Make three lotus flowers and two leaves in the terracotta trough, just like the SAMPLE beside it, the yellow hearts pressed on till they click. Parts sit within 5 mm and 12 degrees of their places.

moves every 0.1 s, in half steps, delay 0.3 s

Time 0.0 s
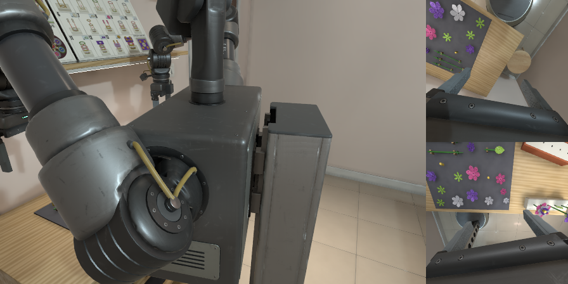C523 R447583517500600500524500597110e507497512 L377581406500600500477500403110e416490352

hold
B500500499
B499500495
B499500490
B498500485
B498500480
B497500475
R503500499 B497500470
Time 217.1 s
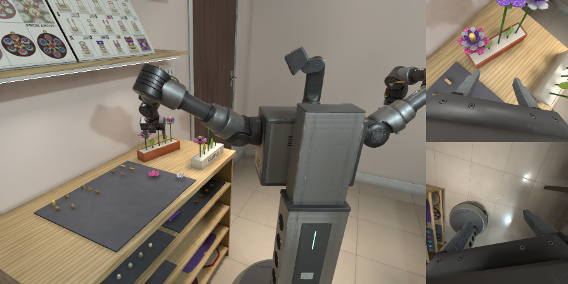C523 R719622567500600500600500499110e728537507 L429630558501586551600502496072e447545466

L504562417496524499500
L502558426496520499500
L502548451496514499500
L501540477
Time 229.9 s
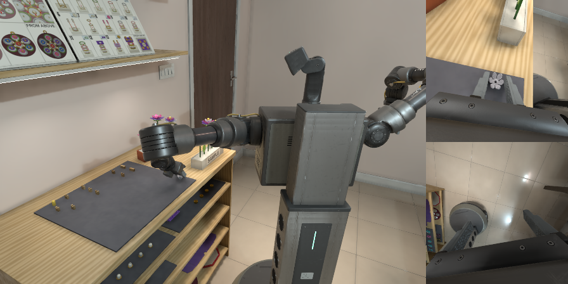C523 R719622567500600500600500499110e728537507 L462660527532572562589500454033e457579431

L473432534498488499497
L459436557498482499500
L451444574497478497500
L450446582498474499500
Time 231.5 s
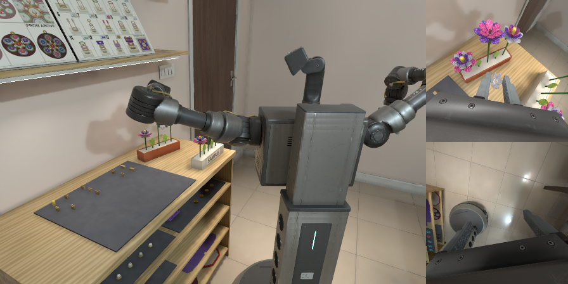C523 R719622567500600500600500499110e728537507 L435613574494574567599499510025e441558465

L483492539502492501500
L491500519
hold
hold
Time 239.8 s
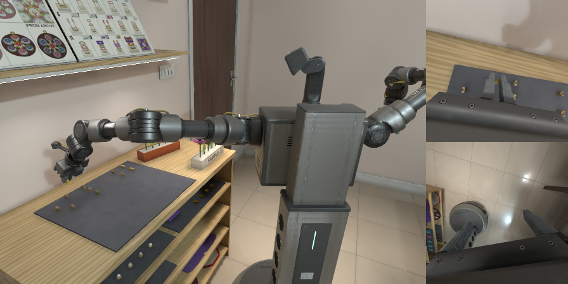C523 R719622567500600500600500499110e728537507 L353642490449581529551501586011e445572447

L571464589500506500500
L569464590502506499500
L569464590501506498500
L567464590499506498500
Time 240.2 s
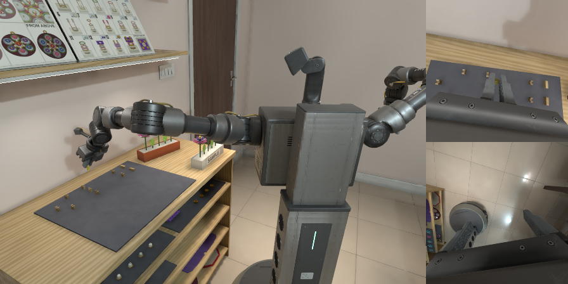C523 R719622567500600500600500499110e728537507 L367635508451581531555501584011e447566447

L567464590500506500500
L569464590500506500500
L569464588502506499500
L569464590501506498500e483482553
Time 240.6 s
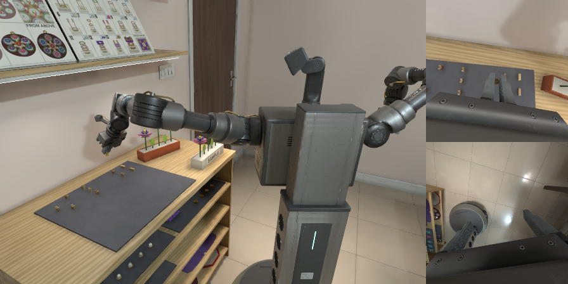C523 R719622567500600500600500499110e728537507 L381628526452581533558500582011e447560452

L569464590499506498500
L569464590500506500500
L569464590500506500500
L571464589500506500500
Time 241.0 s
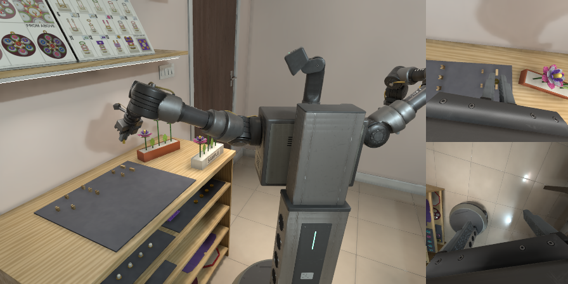C523 R719622567500600500600500499110e728537507 L396620544454581536561500579011e444555461

L571462589500508500500
L569462590
L569460588502506499500
L568462586502506499500
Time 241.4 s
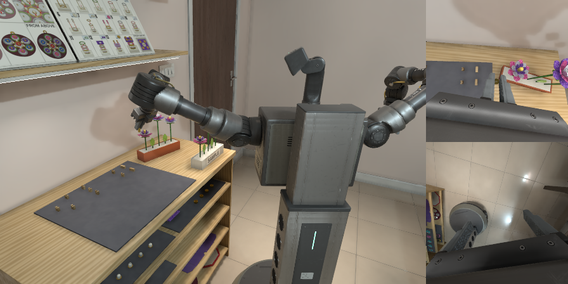C523 R719622567500600500600500499110e728537507 L410613562455581537564500577011e442549476

L566464584502508499500
L550476573
L525490555
L504498534502502499500
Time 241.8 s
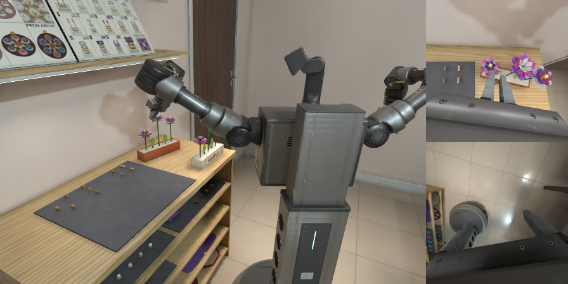C523 R719622567500600500600500499110e728537507 L424605580457581539567500574011e445540494

L498500515
L499500502
hold
hold
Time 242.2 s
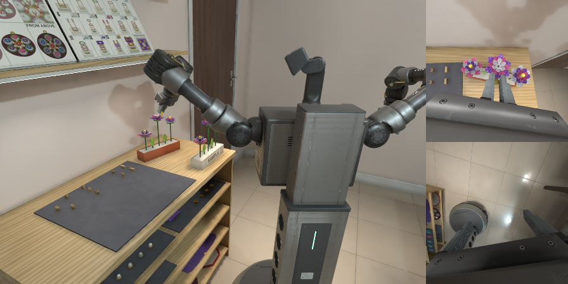C523 R719623567500600500600500499110e728537507 L431602592458581540569500572011e449535505

L484502515
L467504529
L462508533
L469508528
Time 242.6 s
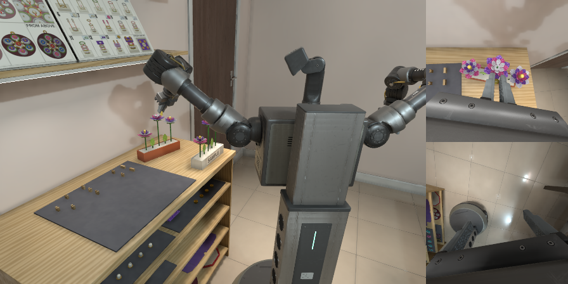C523 R719622567500600500600500499110e728537507 L431602592458581541569500572011e449535505

L482508518
L494508508
L499512502
L500512500
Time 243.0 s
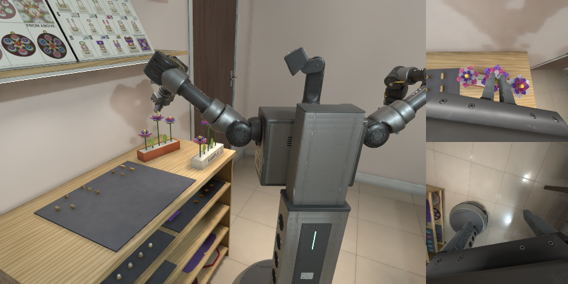C523 R719622567500600500600500499110e728537507 L425604598458581540569500572011e449537510

hold
hold
hold
hold
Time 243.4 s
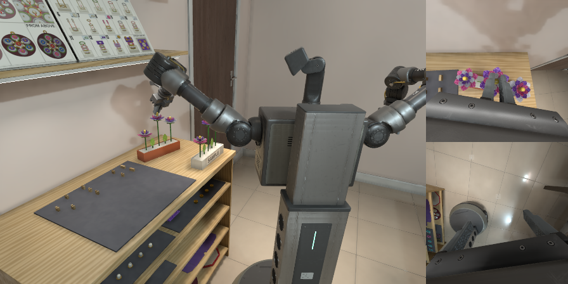C523 R719622567500600500600500499110e728537507 L424606599458581541569500572011e448538511

hold
L499502496
L500504494
L500506494
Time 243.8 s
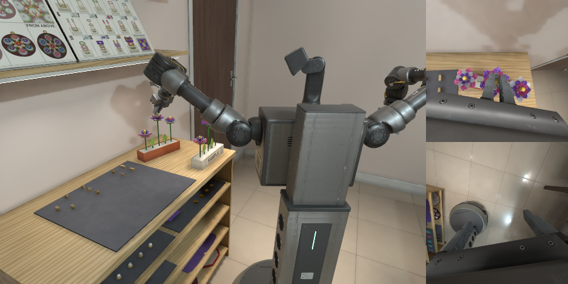C523 R719622567500600500600500499110e728537507 L424606599458581541569500572011e448538511

L501510498
L500512500
L498510501
L498512499
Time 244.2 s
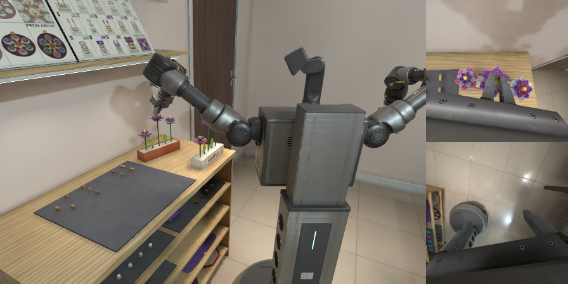C523 R719622567500600500600500499110e728537507 L424607598458581541569500572011e447538511

L496514499
L496516499
L496520499
L496522499
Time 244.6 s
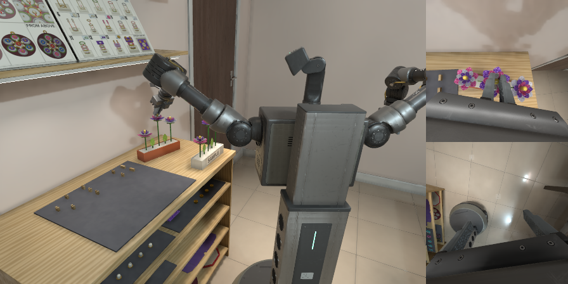C523 R719622567500600500600500499110e728537507 L424607598457580541569500572011e447539511

L494522500
hold
L494522502
hold
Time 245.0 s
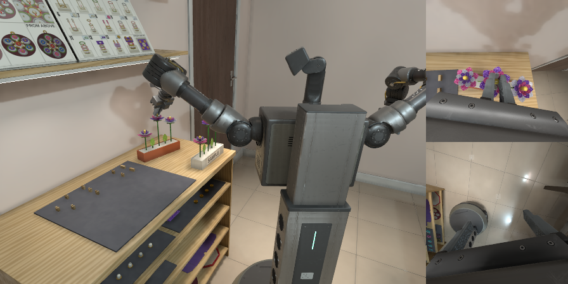C523 R719623567500600500600500499110e728537507 L424608598457580542569500572011e446539510

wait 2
L496516499
L498510499
L498506501
L501502502
L504502501
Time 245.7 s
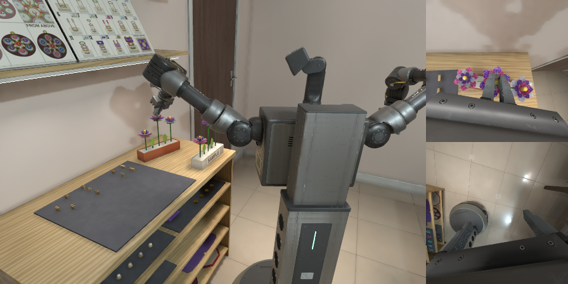C523 R719623567500600500600500499110e728537507 L424608598457580542569500572011e447539510

L506502500500500500510
L504502499500500500505
hold
hold
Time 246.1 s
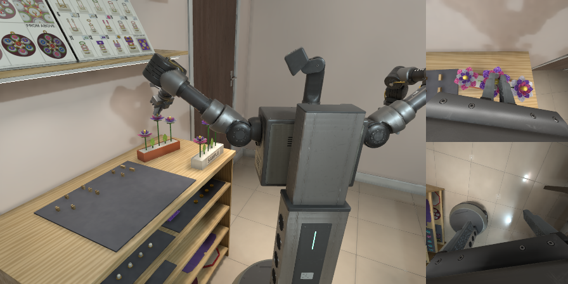C523 R719622567500600500600500499110e728537507 L424608598458581541569500572011e447539511

hold
hold
L500498500
L503484497
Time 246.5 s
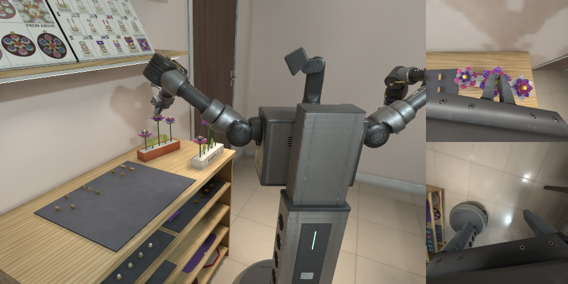C523 R719622567500600500600500499110e728537507 L425608598457581541569500572011e447538511

L508470493500500500540
L523460478
L537460464500500500540
L546470452500500500540
